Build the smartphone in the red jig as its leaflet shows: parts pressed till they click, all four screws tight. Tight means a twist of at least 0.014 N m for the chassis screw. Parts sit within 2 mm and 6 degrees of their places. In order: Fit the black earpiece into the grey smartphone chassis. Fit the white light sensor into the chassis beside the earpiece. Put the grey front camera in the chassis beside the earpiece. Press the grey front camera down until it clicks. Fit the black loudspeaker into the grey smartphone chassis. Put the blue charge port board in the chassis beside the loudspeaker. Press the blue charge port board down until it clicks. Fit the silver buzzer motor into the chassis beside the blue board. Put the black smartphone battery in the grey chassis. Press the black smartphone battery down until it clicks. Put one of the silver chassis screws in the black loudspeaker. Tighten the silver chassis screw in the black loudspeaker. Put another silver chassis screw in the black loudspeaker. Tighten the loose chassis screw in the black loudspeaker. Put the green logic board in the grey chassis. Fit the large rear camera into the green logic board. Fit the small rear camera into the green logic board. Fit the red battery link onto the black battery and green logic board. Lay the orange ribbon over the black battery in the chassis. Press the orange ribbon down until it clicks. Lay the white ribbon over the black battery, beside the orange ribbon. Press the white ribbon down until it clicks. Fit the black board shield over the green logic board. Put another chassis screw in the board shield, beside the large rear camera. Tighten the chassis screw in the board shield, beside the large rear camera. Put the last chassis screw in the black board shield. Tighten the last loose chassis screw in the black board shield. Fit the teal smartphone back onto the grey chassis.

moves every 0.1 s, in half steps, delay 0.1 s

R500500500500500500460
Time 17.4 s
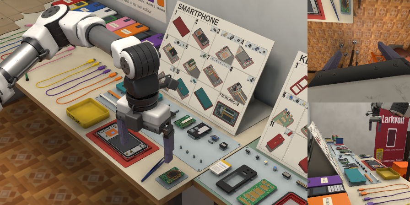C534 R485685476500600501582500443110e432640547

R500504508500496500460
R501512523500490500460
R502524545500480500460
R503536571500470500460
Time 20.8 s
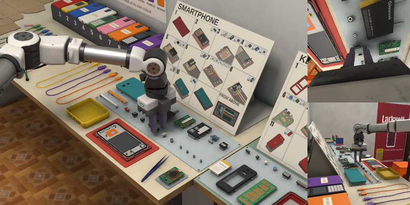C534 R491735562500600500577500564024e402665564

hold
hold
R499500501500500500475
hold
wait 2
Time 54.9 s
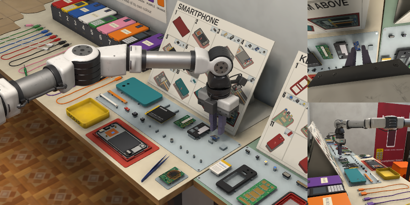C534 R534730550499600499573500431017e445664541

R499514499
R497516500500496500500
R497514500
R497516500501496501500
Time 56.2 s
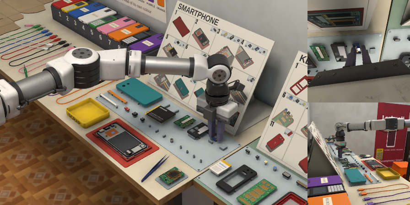C534 R533735550500600500576501435017e444667541

hold
hold
hold
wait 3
R500490500
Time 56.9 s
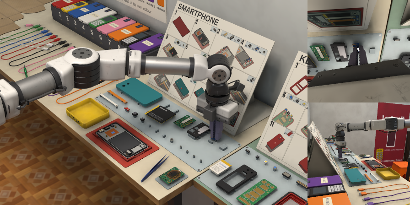C534 R533735550500600500576501435005e444667541

R497476500
R476464497500502500500
R447464490500506500500
R419476485500508500500
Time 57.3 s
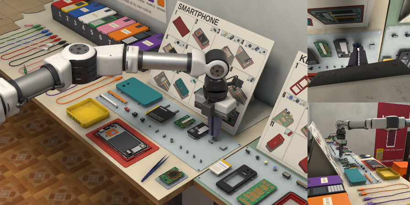C534 R529730549500600501575501434005e439663546

R403488482497508500500e405492565
R393500481499508501500e400498560
R393500481499508501500e402500551
R393500481499510501500
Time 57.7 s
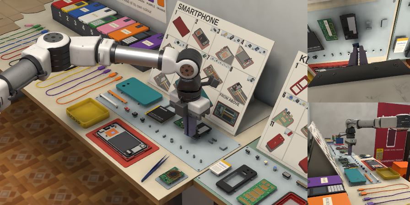C534 R511728546500600501572501430005e424662556

R393500481499510501500
R391500480499510501500
R394500480499508501500
R400506482499508501500
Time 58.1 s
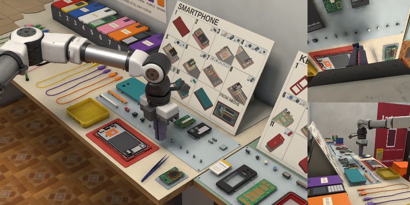C534 R490728542501600501567500426005e405661564

R413512483499506501500
R443522489499504501500
R476526494
R496520499
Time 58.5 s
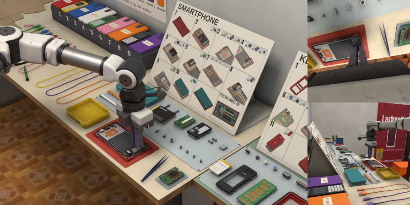C534 R475731540500600501564500423005e390661566

hold
hold
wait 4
R499504501506500497500
R497508500510498492500
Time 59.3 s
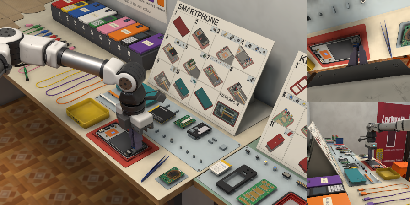C534 R475733540500600500564500423005e390662566

R499512499
R499514499
hold
R500506500
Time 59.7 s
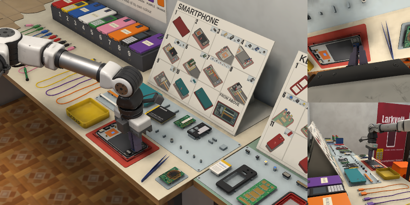C534 R475735539503600505565501424005e389662566

hold
hold
R500500500500500500510
R500500500500500500506
hold
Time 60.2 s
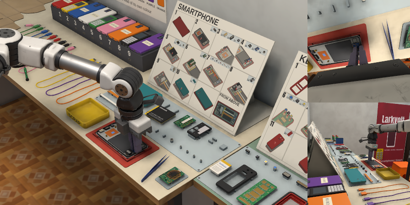C534 R475735539503600504565501424006e389663566

hold
hold
R500500500
R500494500
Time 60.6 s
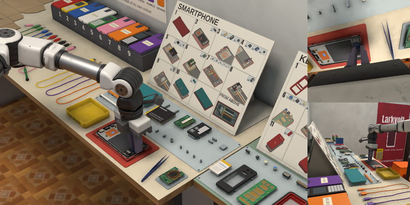C534 R475735539503600505565501424011e389663566

R500490500
R500490500
hold
hold
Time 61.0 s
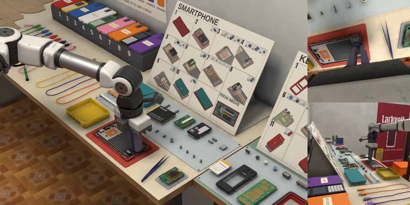C534 R475734539503600505565501424011e389662566

hold
R507502495494500503500
R514504491489500506500
R511508491
R504512496
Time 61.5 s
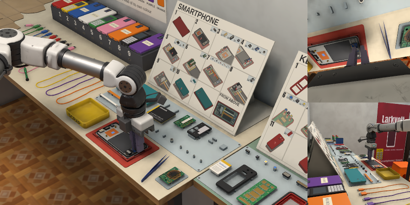C534 R477735538500600500565500424011e391663566

R500514500
R500516500
hold
hold
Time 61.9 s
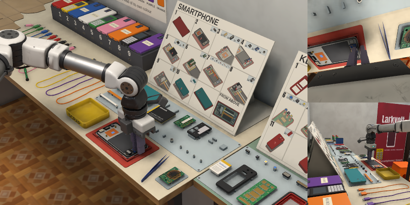C534 R477735538501600500565500424011e392664566

hold
R500504500
R500494500
R500480500
R499468501
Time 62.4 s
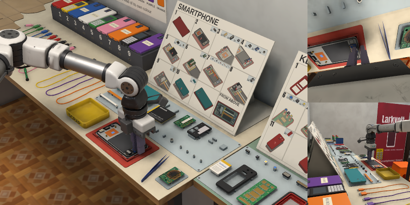C534 R477735538500600500565500424011e392663566

R499474501
hold
hold
hold
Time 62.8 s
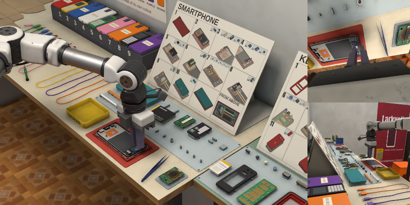C534 R476731538500600500565500424011e391661566

hold
R512496505500500500508
R529492513
R558492526499502501500
R581496539
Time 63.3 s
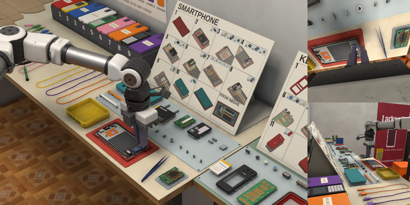C534 R480730540500600500565500424018e393661566

R594502545501502501500
R593508544
R565518529
R532526515
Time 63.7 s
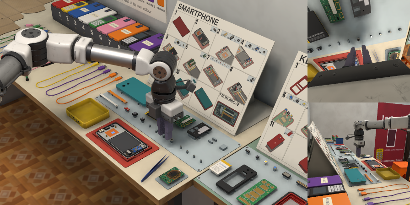C534 R498730548499600499564500423019e408662563

R509520505
hold
hold
hold
hold
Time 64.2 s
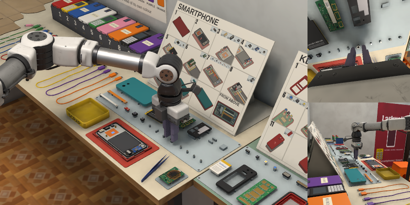C534 R500733549499600500564500423019e412663561

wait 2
R500508500
R499514501
R499514501501500499500
R499508501
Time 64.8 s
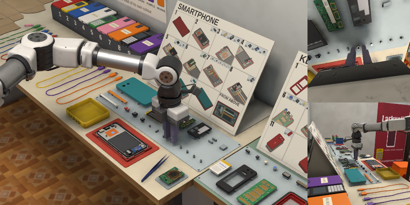C534 R500735549499600500564500423019e412664561

hold
hold
hold
R501500499499500501480
hold
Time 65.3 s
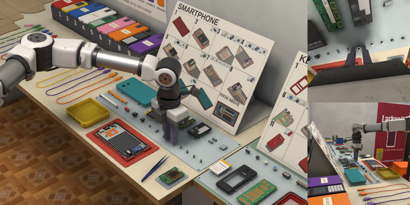C534 R500736549500600500564500423019e411665562

R501498499
hold
hold
hold
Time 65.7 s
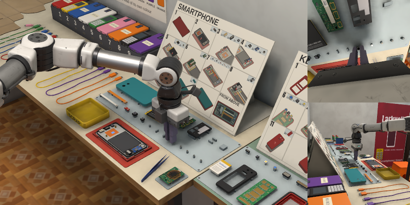C534 R500736549499600500564500423008e412665561

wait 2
R500484500
R493470499e492490503
R461464492e464486513
R426474484e430488520
R403486479
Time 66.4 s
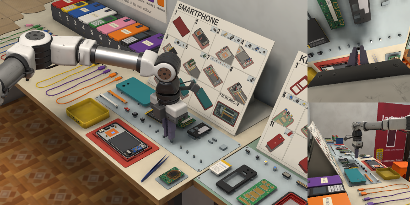C534 R498731548500600500564500423008e409663562

R401500478
R431520483
R464528492
R490522496
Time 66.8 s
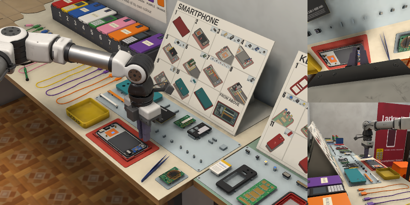C534 R480730545500600501564500423008e393661566

R496510499
hold
hold
hold
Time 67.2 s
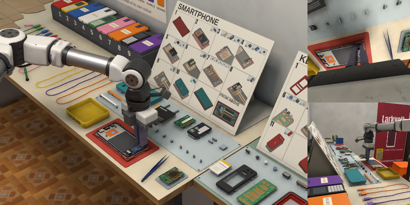C534 R478733544499600500564500423008e392663566

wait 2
R500502500499500501500
R499504499496500502500
R499508499
R497510500499500501500
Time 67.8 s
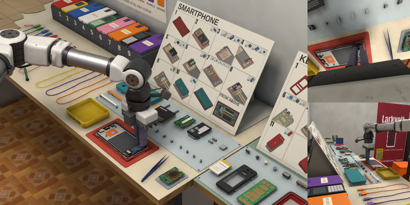C534 R478734544499600498564500423008e392663566

R499512501
R500510500
hold
hold
hold
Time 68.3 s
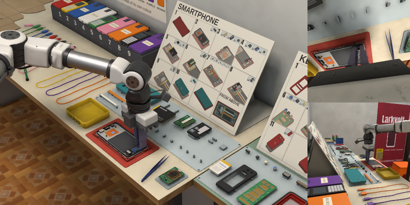C534 R478735544498600498564500423008e392664566

R500504500500500500510
R500504500500500500505
hold
hold
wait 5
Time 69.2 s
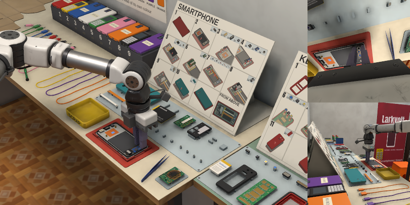C534 R478735544498600499564500423013e392664566

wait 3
R503498497
R503492497
R501488499
hold
hold
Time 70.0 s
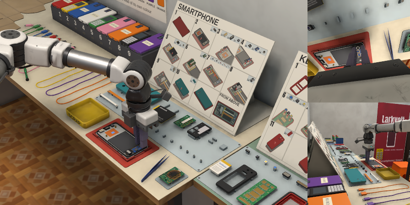C534 R478734544498600498564500423013e392663566

hold
R503502500500500500486
R503504500501500499500
hold
R500504500501500499500
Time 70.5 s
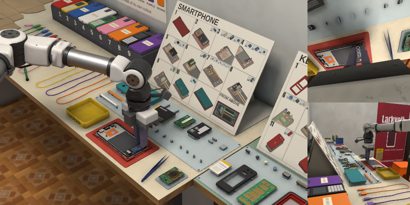C534 R478734544499600499564500423013e392663566

R500508500501500499500
R500514500
R500516500
R500518500
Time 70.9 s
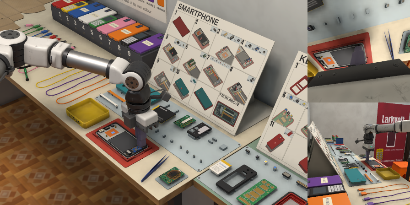C534 R478735544500600500564500423000e392664566

hold
hold
hold
R500510500
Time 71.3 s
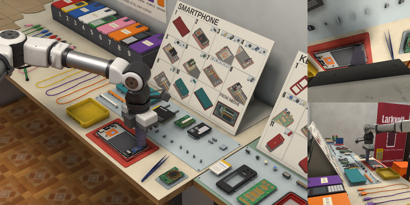C534 R478735544500600500564500423000e392664566

R501500501
R509484508
R518468513
R515470511
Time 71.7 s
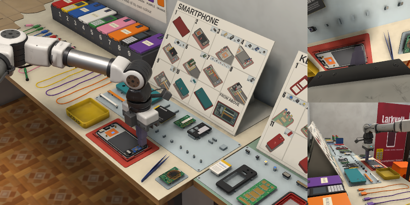C534 R480733545499600499564500423000e392663566

hold
R501500501
hold
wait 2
R494506497501516499516
